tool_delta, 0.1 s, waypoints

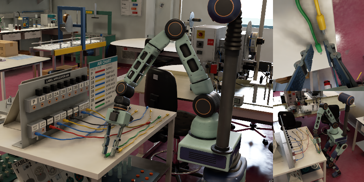R -100 653 1411, -22 89 -41, 89 0 -46, 30. Base. Camera 678, 1 26 97, 100 -3 0

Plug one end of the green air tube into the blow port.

R500500504500500500470 B500500500
